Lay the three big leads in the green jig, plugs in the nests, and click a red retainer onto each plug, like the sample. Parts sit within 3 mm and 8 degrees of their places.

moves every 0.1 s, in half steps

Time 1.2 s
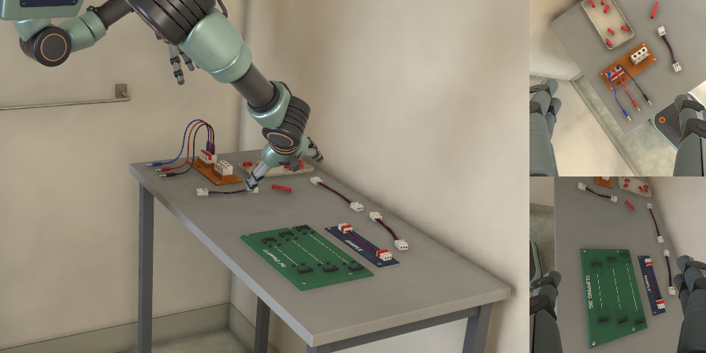C520 R517632623503564576586459531126t500425646i512574647m488574647e470541540 L455618764540592499485505401126t500575645i512426647m488426647e375596719

R496496500 L497498501t500499500i500501500m500501500
R487498503502500501500 L496500500500500504500t500491500i500509500m500509500
R474502507504500504500 L495502502500498513500t500488500i500512500m500512500
R457506514507502508500 L487504503501490525500t500489500i500511500m500511500
R445506519511502510500 L479506503501480534500t500492500i500511500m500511500
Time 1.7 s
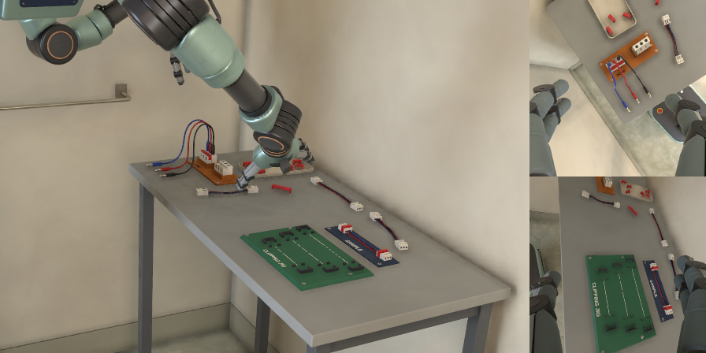C520 R511633625501561579588461529126t500425646i512574647m488574647e468543539 L453619765528596500490503401107t500563646i512439647m488439647e379595719

R436504524512502513500 L462512505503464535500t500493500i500511500m500511500
R434502525513502513500 L443518511504448531500t500494500i500511500m500511500
R434498525512502511500 L425520516504436518500t500494500i500511500m500511500
R433496527514502512500 L412522518506430501500t500494500i500511500m500511500
R433492527513502513500 L408522518508430488500t500493500i500511500m500511500
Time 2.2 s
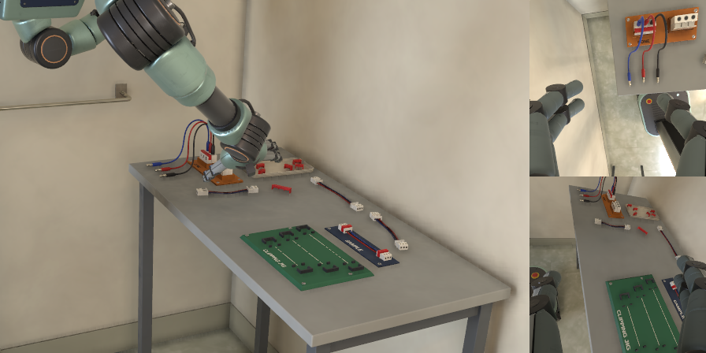C520 R497634631497553585592467523126t500425646i512574647m488574647e459550536 L438624768509599511534507406084t500554646i512453647m488453647e376597716

R435490527513504513500 L408522518507430481500t500492500i500511500m500511500
R436486528514504512500 L412522518505430476500t500491500i500512500m500512500
R439484527516504513500 L415522517504430475500t500491500i500512500m500512500
R442482527514504512500 L423520515502434474500t500491500i500512500m500512500
R449480526515504510500 L433520513502438474500t500491500i500506500m500506500
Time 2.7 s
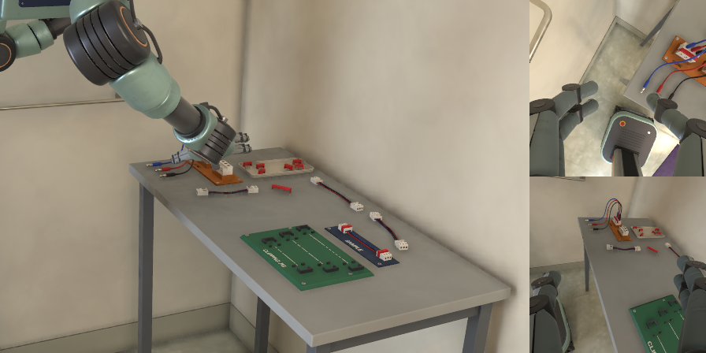C520 R479630640495539592596476515126t500425646i512574647m488574647e448557535 L415630773519595525586496450052t500541646i512472647m488472647e343600718

R457480523513504509500 L448518510501448476500t500489500i500505500m500505500
R465484516510502507500 L463514506501460480500t500488500
R478490509504502504500 L480510503502476487500t500496499i500505499m500505499
L493504501t500488496i500511497m500511497
R499498502 Lt500496499i500502499m500502499
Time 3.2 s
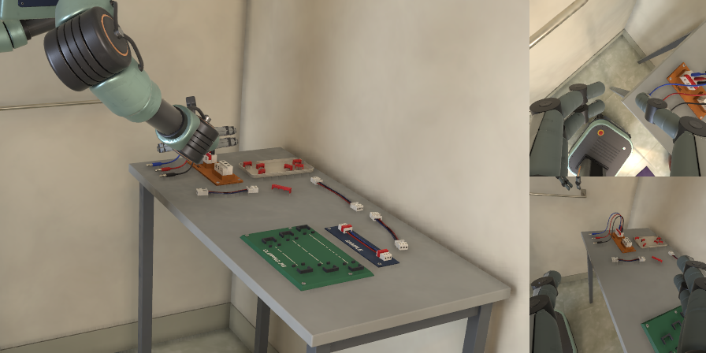C520 R473627643496533594597480511126t500425646i512574647m488574647e441560534 L408633774523592531595485472029t500526644i512480645m488480645e327597718

L500498500500500500500t500490498i500505499m500505499
Lt500501502i500494502m500494502
L498498499i500495501m500495501
hold
hold
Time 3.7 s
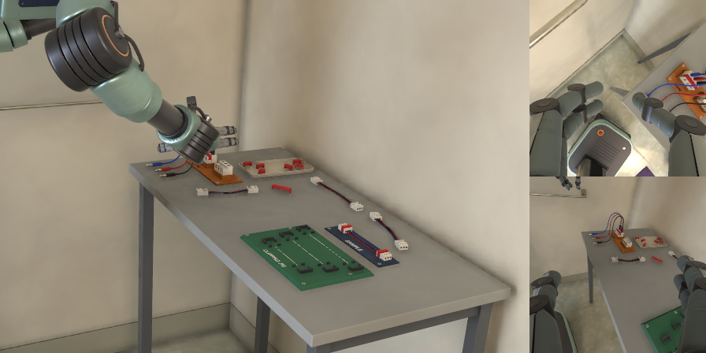C520 R473627643496533594597480512126t500425646i512574647m488574647e441560534 L408633774523592531595485472032t500525646i512476646m488476646e327597718

R496496498 L496498498t500501500
hold
hold
hold
B500499497
B501498490
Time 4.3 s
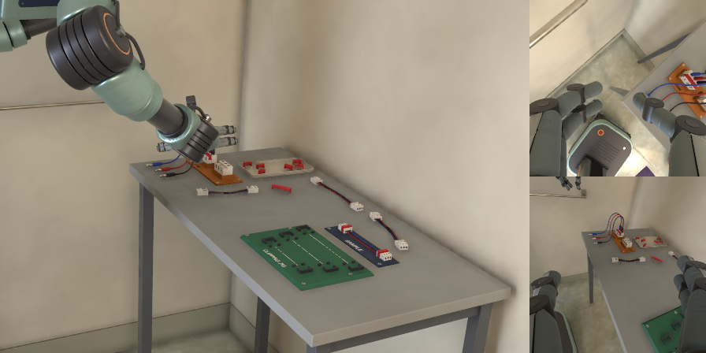C520 R473627643496533594597480512126t500425646i512574647m488574647e442559534 L408633774523592531595485472034t500526646i512475646m488475646e327597718

B501496481
B502494471
B503492462
B503490452
B503489444
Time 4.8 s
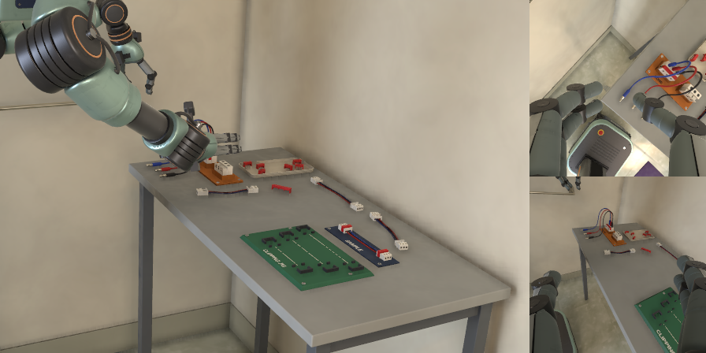C520 R475627629507534594598480500126t500425646i512574647m488574647e432559525 L427633767527592528591485461034t500526646i512475646m488475646e339597721

B504487438
B505486430
B504485427
B504484421
B505483419
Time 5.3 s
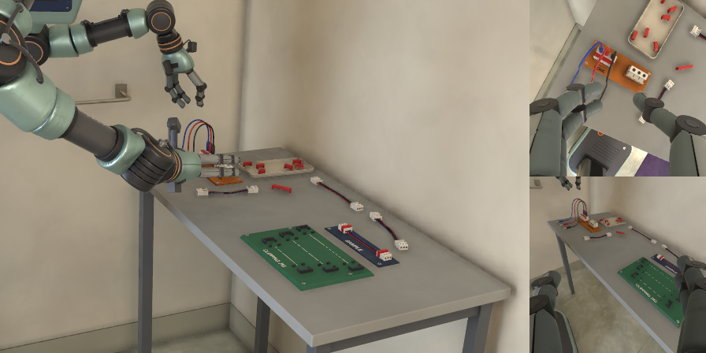C520 R476627599530534589595480475126t500425646i512574647m488574647e407559509 L463633745533592520578485440034t500526646i512475646m488475646e367597722

B505483416
L498498500 B505483418
B504483416
B505483419
B504484424
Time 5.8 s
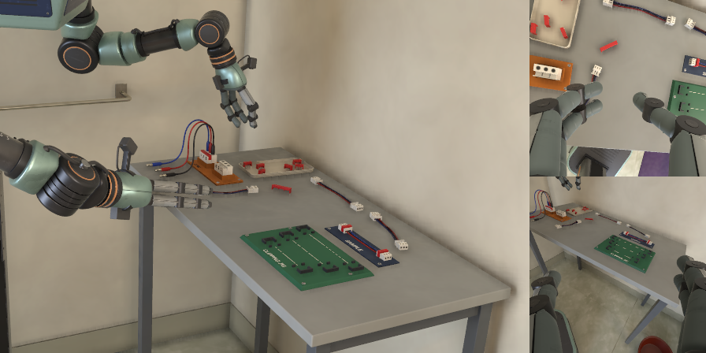C520 R466627564556534576583480447126t500425646i512574647m488574647e373559499 L499633707538592509556485419034t500526646i512475646m488475646e400597715

B504485429
B504487434
B504488438
B503489447
B503490454
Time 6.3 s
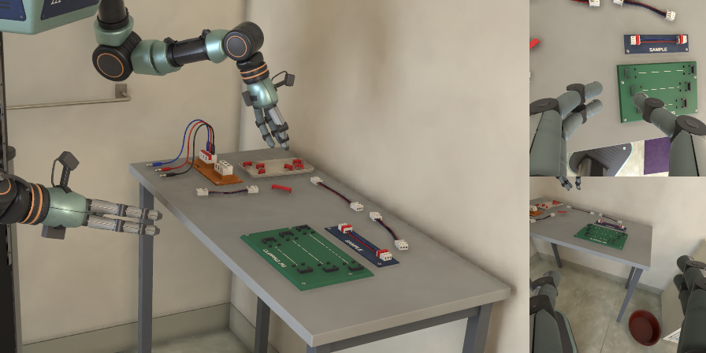C520 R451627540572533560568480429126t500425646i512574647m488574647e346559499 L517633671539592500535485408034t500526646i512475646m488475646e423597702

B503493464
B502495472
B501496482
hold
hold
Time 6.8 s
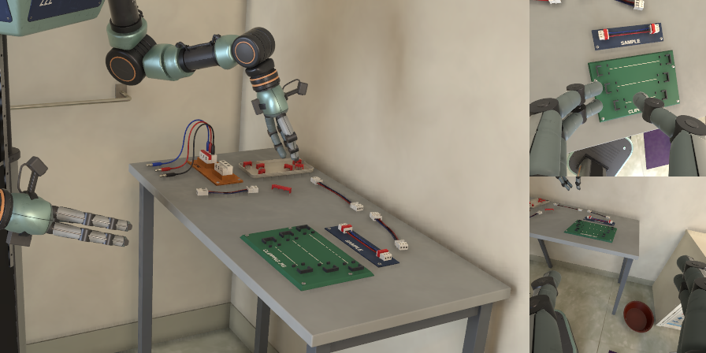C520 R444627532578533553561480424126t500425646i512574647m488574647e336559501 L521633656539592497527485405034t500526646i512475646m488475646e431597696

hold
hold
hold
hold
L496512512
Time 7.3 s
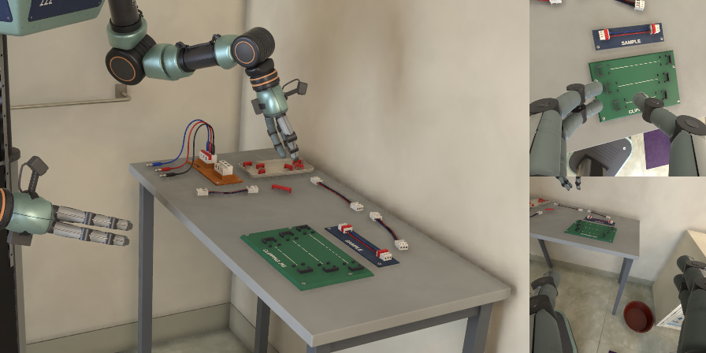C520 R444627532577533554561480424126t500425646i512574647m488574647e336559501 L521633657539592497527485405034t500526646i512475646m488475646e430597696

L490528530503500501500
L482542555506498499500
L478548576509498495500
L475550590511498496500
L472548594513498502500
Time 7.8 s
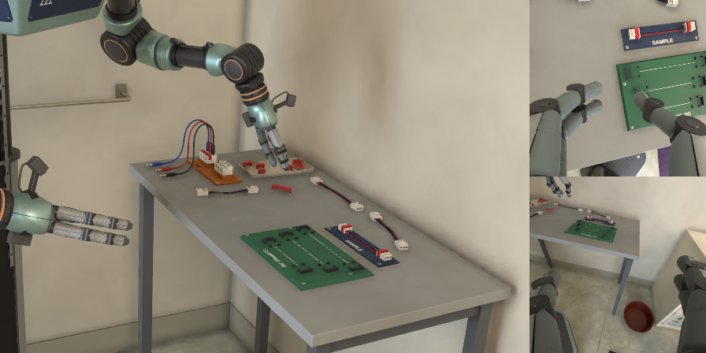C520 R444627532577533554561480424126t500425646i512574647m488574647e336559500 L517644672540591503528491404034t500526646i512475646m488475646e425589710

L472544594512498504500
L472544594512498504500
L475542590511498503500
L474542593513498502500
L474542593512496504500
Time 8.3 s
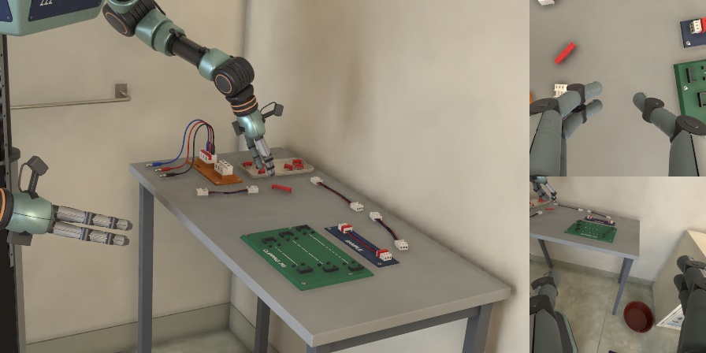C520 R444627532577533554561480424126t500425646i512574647m488574647e336559500 L509657699537592515530503405034t500526646i512475646m488475646e423575726

L473544591511496507500
L475544587504498514500
L479542581497500523500
L485536568490500530500
L491528550484500531500
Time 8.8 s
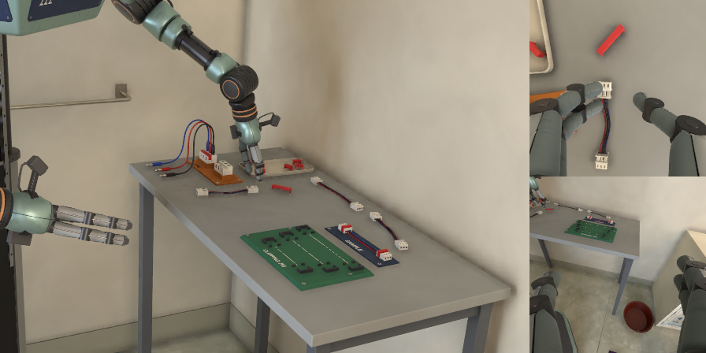C520 R444626532578533554561480424126t500425646i512574647m488574647e336559500 L503668720519597513530507405034t500526646i512475646m488475646e427568731

L495522534483500529500
L497516523482500525500
L497514514485500521500
L496510509489500516500
hold
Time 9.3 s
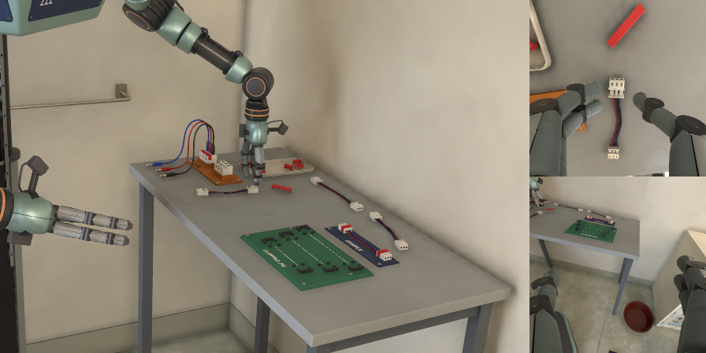C520 R444627532577534554561480424126t500425646i512574647m488574647e336559500 L502672724500600500529500404034t500526646i512475646m488475646e434572728

hold
hold
hold
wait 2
L501500497
hold
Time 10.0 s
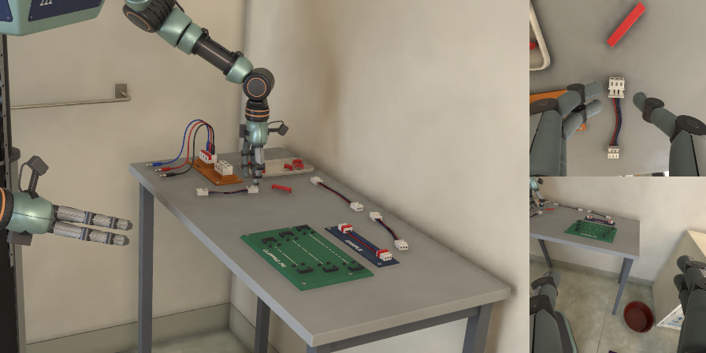C520 R444627532577534554561480424126t500425646i512574647m488574647e336559500 L502673724500600500529500404034t500526646i512475646m488475646e435572727

hold
hold
L499516503
L498532504498498501500
L497534502
L498524501500500500500
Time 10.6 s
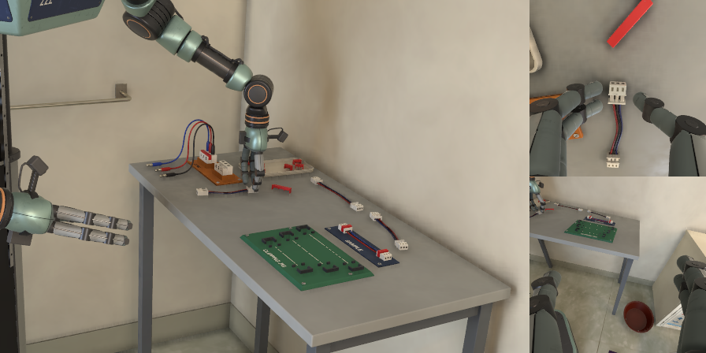C520 R444627532578534554561480424126t500425646i512574647m488574647e336559500 L502678724500600499530499405034t500526646i512475646m488475646e435577723

L499514498
L497508499
hold
Lt500496500i500504500m500504500
Lt500495500
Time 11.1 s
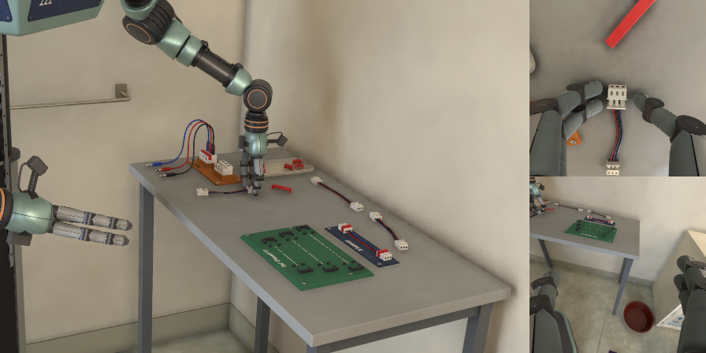C520 R444627532577533554561480424126t500425646i512574647m488574647e336559500 L502680724500600500530500405033t500526646i512475646m488475646e436578722

Lt500495500i500504500m500504500
Lt500495500i500504500m500504500
Lt500495500i500504500m500504500
Lt500495500i500504500m500504500
Lt500494500i500504500m500504500
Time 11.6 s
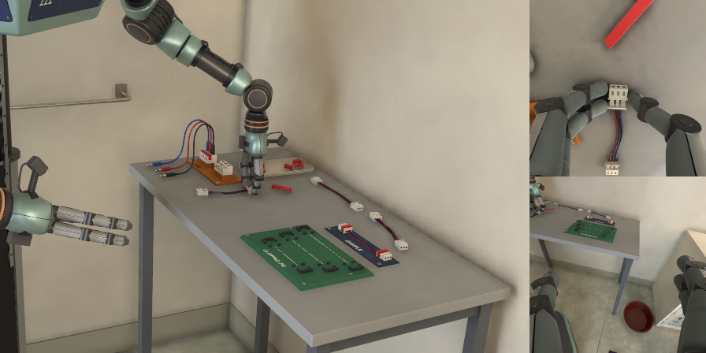C520 R444627532578533554561480424126t500425646i512574647m488574647e336559501 L502680724500600499530499405021t500520646i512482646m488481646e435578722

Li500504500m500505500
Lt500499499i500504500m500499500
Lt500495498i500502499m500503499
Lt500489496i500506498m500507498
Lt500483493i500509496m500511496
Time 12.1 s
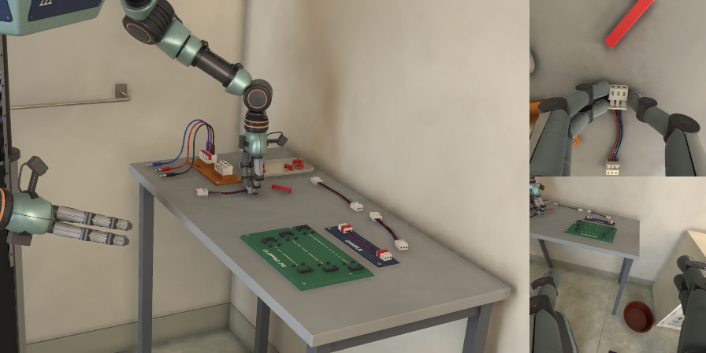C520 R444627532578533554561480424126t500425646i512574647m488574647e336559500 L502680724500600499530499405018t500518646i512484646m488483647e435578722

Li500510496m500512496
Li500511496
Lm500512496
hold
Lt500485494
L500496500
L500474500501500497500
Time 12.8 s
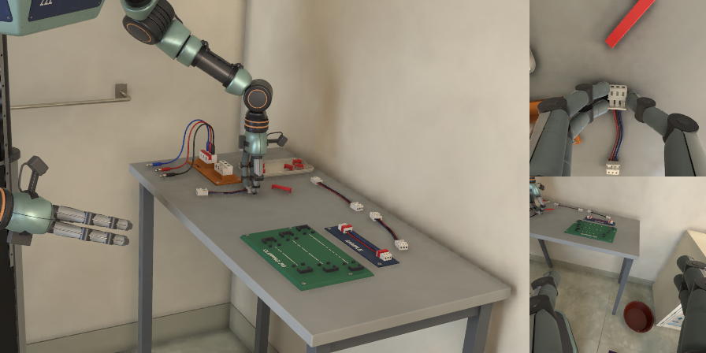C520 R444627532577534554561480424126t500425646i512574647m488574647e336559500 L502679724500600500530500405016t500517645i512484646m488483646e435578722

L501448502504500495500
L500428496512502486500
L500422481518504475500
L503428458518514475500
L510438435514524477500
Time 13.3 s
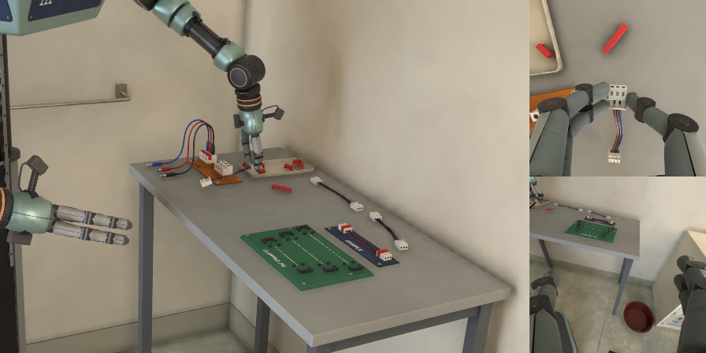C520 R444626532578533554561480424126t500425646i512574647m488574647e336559501 L503661719517598512523508403016t500517645i512484646m488483646e432561735

L518452417511530484500
L524460404508534490500
L527468397502536496500
L527476397500536500500
L528482395500536500500
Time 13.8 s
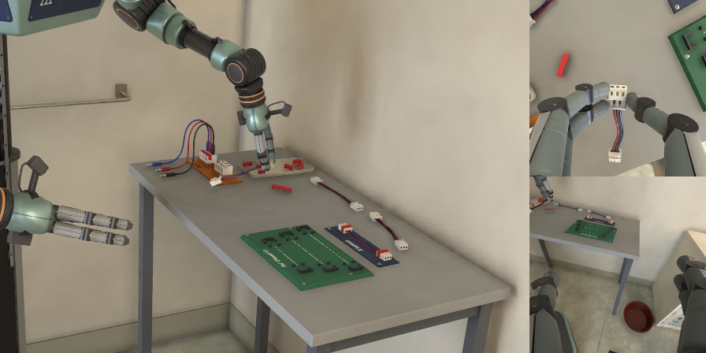C520 R444626532577534554561480424126t500425646i512574647m488574647e336559500 L510653693526596509493511401016t500517645i512484646m488483646e429572728

L527484393500534500500
L527488390500536500500
L528490392499536498500
L528494395499534498500
L528496392500534500500
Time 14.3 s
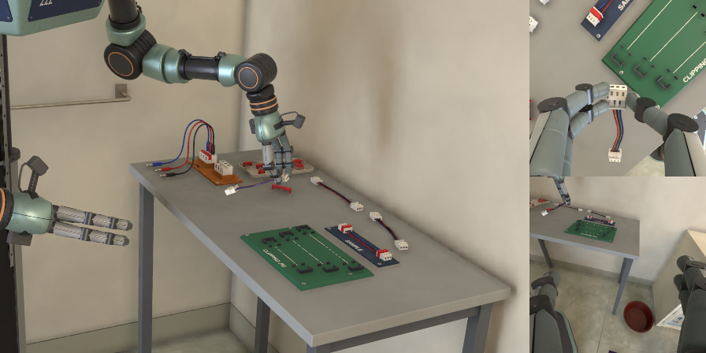C520 R444627532577534554561480424126t500425646i512574647m488574647e336559500 L518650664529596500462511408016t500517645i512484646m488483646e429595701

L528500395500536500500
L527502393502536499500
L526506396503536501500
L528508395503536505500
L526512400503536510500
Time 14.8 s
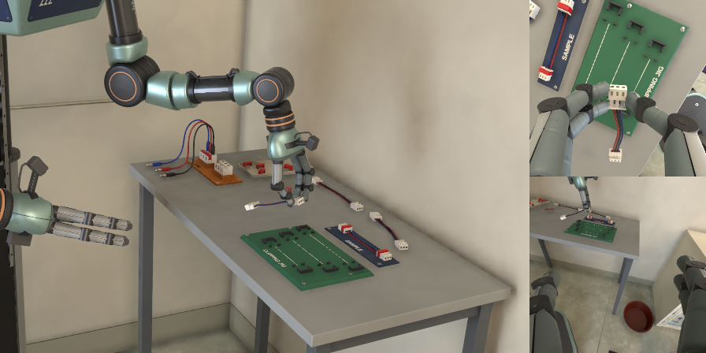C520 R444627532578534554561480424126t500425646i512574647m488574647e336559500 L526652636525597493434511426016t500517645i512484646m488483646e435603669

L524516408507534515500
L523522418509534518500
L520526429510532520500
L517532443511526522500
L514538457511522522500
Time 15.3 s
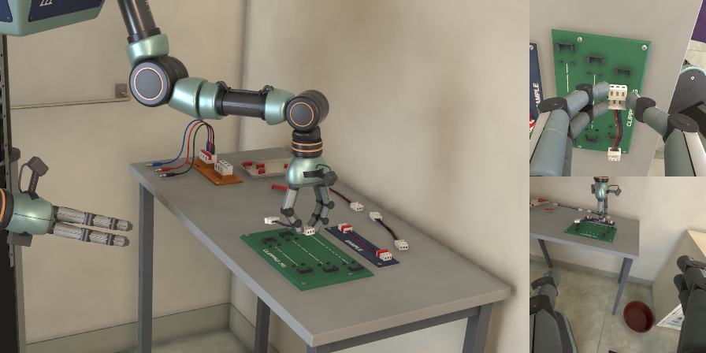C520 R445627532578533554561480424126t500425646i512574647m488574647e336559500 L531659616505600497415503447016t500517645i512484646m488483646e452597648

L506544475507514515500
L501544490504506507500t500486495i500512496m500513495
L498528501
L498508504
L498500504
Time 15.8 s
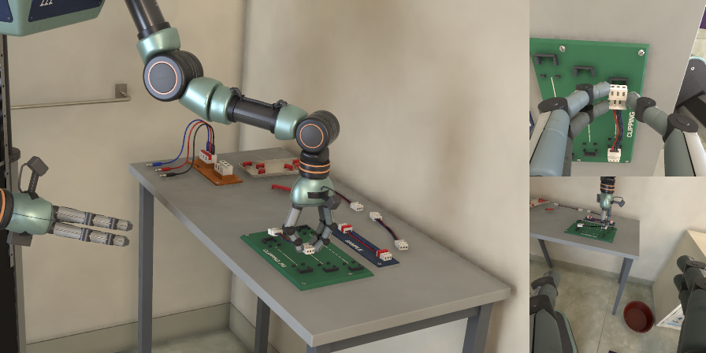C520 R444627532577533554561480424126t500425646i512574647m488574647e336559500 L531667614500600500412500452016t500517646i512484646m488483646e459593643

hold
hold
hold
L495512508
L492524514
L492526514498500501500
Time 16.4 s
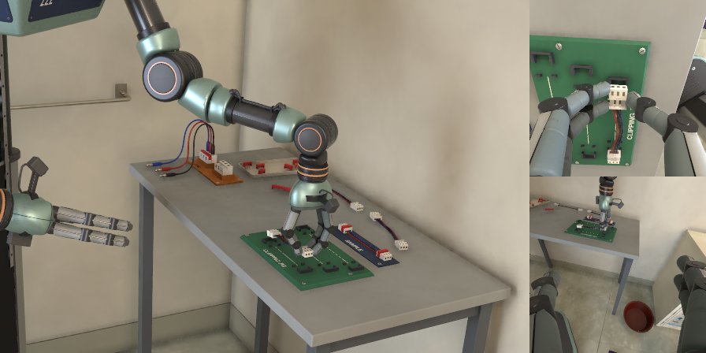C520 R444627532577533554561480424126t500425646i512574647m488574647e336559500 L531670615500600500413500452016t500517646i512484646m488483646e459593644

L496518509
L496514505
L496512505
L497512502
L500510500
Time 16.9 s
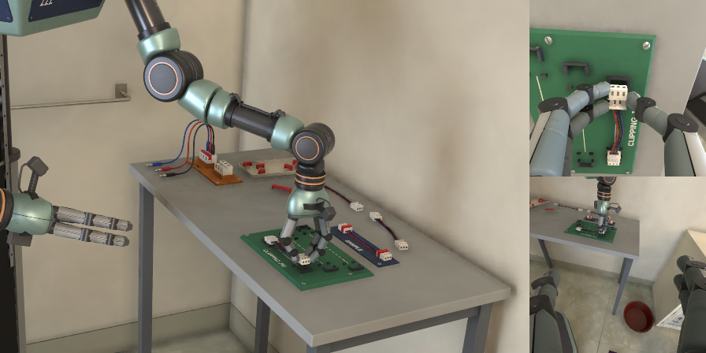C520 R444627532577533554561480424126t500425646i512574647m488574647e336559500 L530674616500600500413499452016t500517646i512484646m488483646e459593645

hold
hold
hold
hold
hold
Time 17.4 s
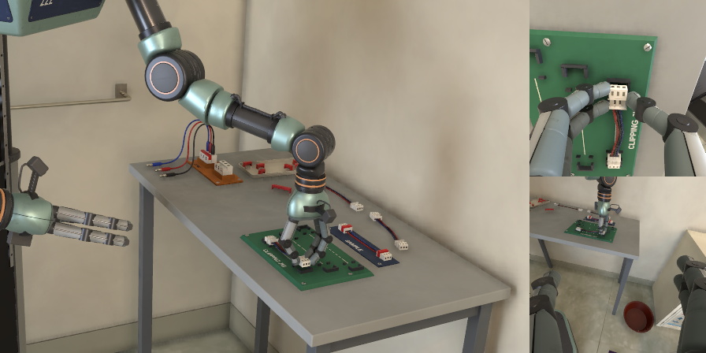C520 R444627532577533554561480424126t500425646i512574647m488574647e336559500 L530675616500600500413500452016t500517646i512484646m488483646e460593645

L498498504
hold
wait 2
L499500503
L501504502
L501506502
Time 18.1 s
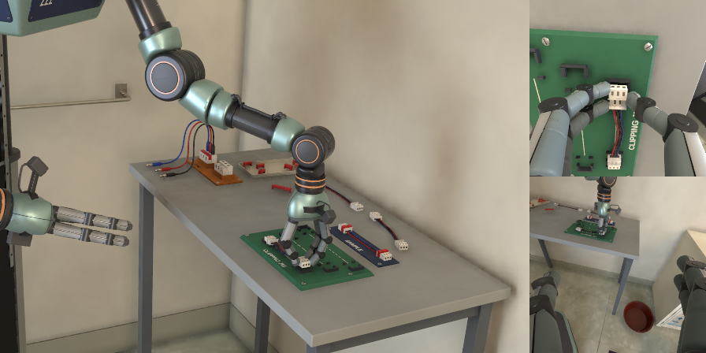C520 R444627532577533554561480424126t500425646i512574647m488574647e336559500 L530676616500600500413499452016t500517646i512484646m488483646e460593645

L501506502
L501504502
L499502503
hold
hold
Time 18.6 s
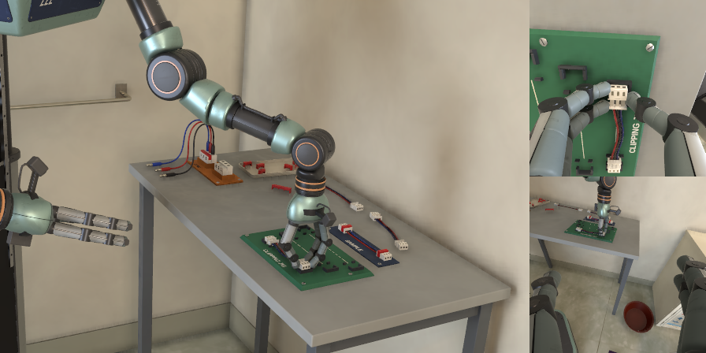C520 R444627532577533554561480424126t500425646i512574647m488574647e336559500 L530677616500600500413500452016t500517646i512484646m488484646e461592645

hold
Lt500492497i500506498m500506498
Lt500499500i500501500m500501500
Lt500502500i500498500m500498500
Lt500502500i500497500m500497500
Lt500503500i500496500m500496500
Lt500507499i500493500m500493500
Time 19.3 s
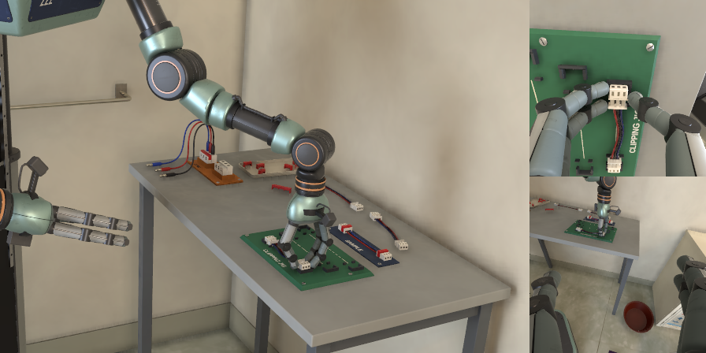C520 R444627532577533554561480424126t500425646i512574647m488574647e336559500 L530677616500600500413499452022t500521646i512482646m488481646e461592645

Lm500495500
Li500495500
Lt500501500
Lm500499500
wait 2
R494494520498496497500 L499476503500500496500
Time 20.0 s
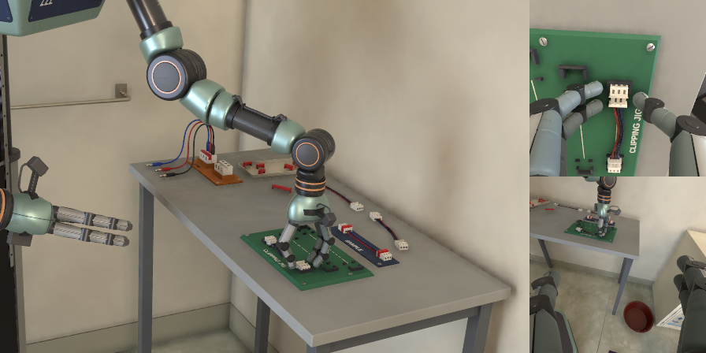C520 R444627532577533554561480424126t500425646i512574647m488574647e336559500 L530677616500600500413500452033t500526645i512475646m488475646e461592645

R489490539495492496500 L499454510498500489500
R483482557493490492500 L499444538498504480500
R479476569491486489500 L500448570498510473500
R478472576490484487500 L502458592499512471500
R480468575489486486500 L505474602499514471500
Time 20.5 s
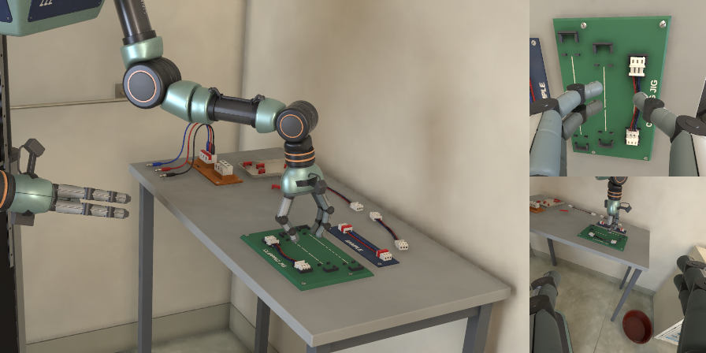C520 R440622546574531559567470432126t500425646i512574647m488574647e331560507 L531665628518598498411515456034t500526645i512475646m488475646e446600655

R482466571487486487500 L509490600499514471500
R484466563487488487500 L509500588500512472500
R488472549490490487500 L503512563499508479500
R491476536491492489500 L499522538501506486500
R495486519 L500518516
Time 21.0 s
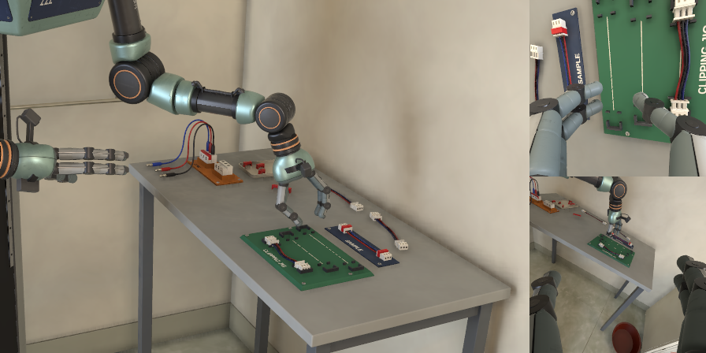C520 R437615561572529563568456442126t500425646i512574647m488574647e325560515 L533666647538592494413533465034t500526645i512475646m488475646e436602674

L500508504501500497500
hold
hold
R498498501
L498498501
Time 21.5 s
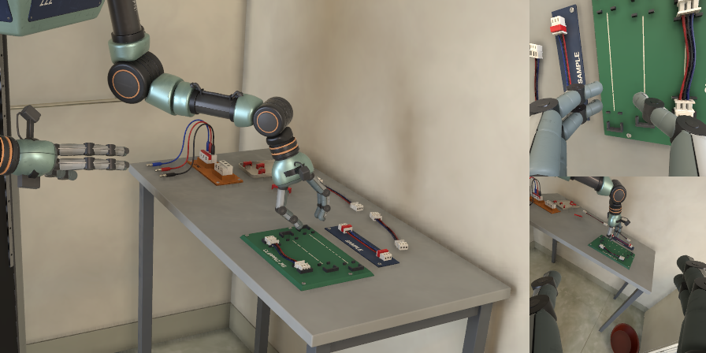C520 R437614562572529563569455443126t500425646i512574647m488574647e325560516 L533667648539592495413535465034t500526645i512475646m488475646e436602675

B503501499
B513504496
B527507491
B542511486
B553513482
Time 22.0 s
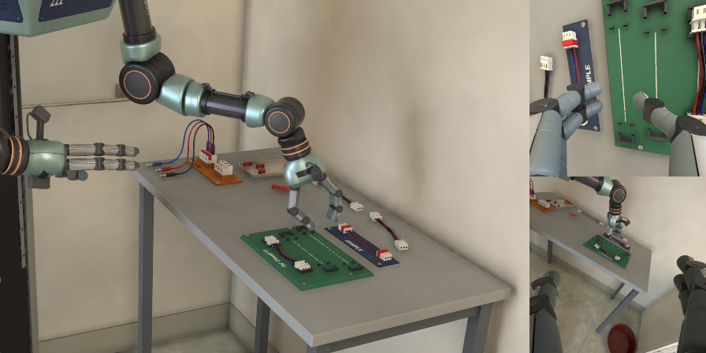C520 R444614560573528562567455441126t500425646i512574647m488574647e333560516 L543666644539592494413535467034t500526645i512475646m488475646e447602673

B558515481
B555514482
B550513483
B540510486
B526507491
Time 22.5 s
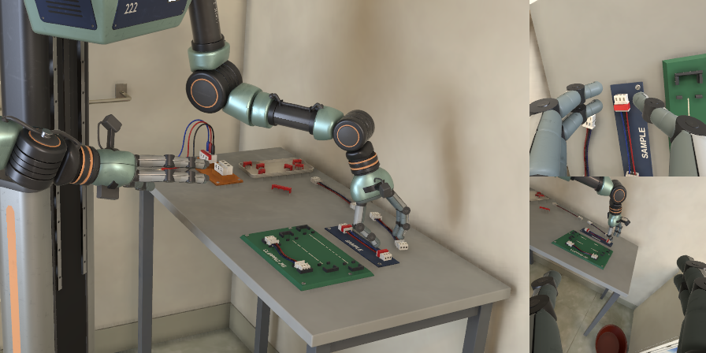C520 R472614554577529557564456437126t500425646i512574647m488574647e355560517 L575667631538592491410534472034t500526645i512475646m488475646e479602666

hold
hold
hold
hold
hold
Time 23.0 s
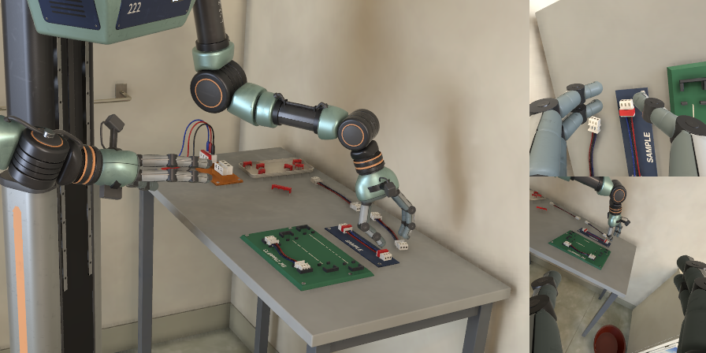C520 R471614554577529556563455437126t500425646i512574647m488574647e357560518 L576666630538592491410535473034t500526645i512475646m488475646e482602666

hold
hold
hold
hold
hold
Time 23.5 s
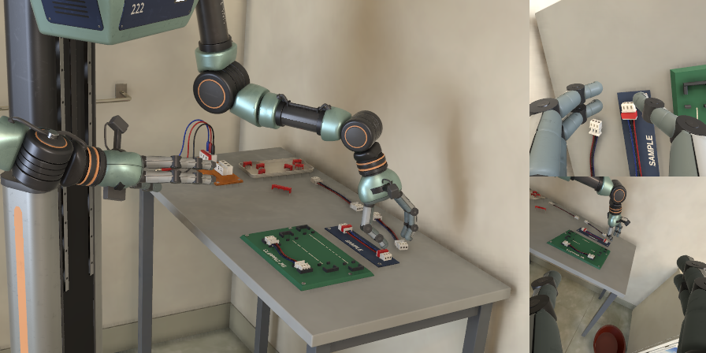C520 R473614553577529556563455437126t500425646i512574647m488574647e357560517 L577667629538592491410534473034t500526645i512475646m488475646e482602666

L498480501502500506500
L501466502503500515500
L506458505506500525500
L508462514508500531500
L517468537507500530500
